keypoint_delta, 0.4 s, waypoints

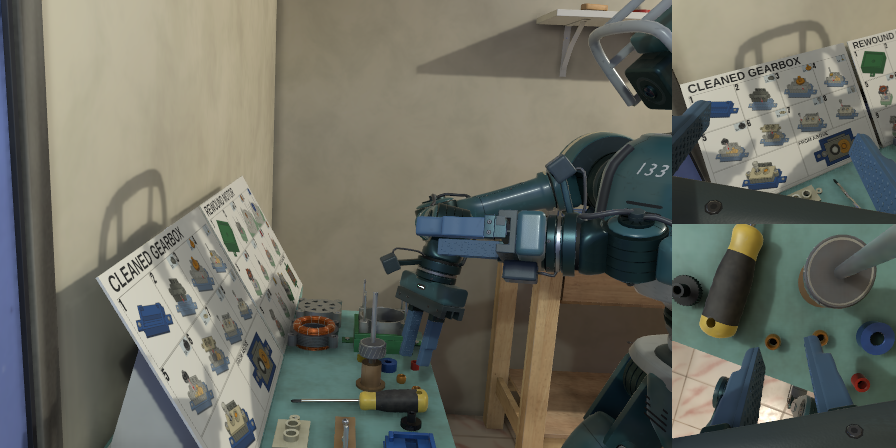R 142 389 924, -20 97 -12, -53 0 85, 33. L 127 156 716, -93 7 37, 36 38 85, 110. Base. Camera 453, 1 20 98, 100 -4 0

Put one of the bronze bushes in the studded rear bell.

R504517489500499496495499493 L500500500
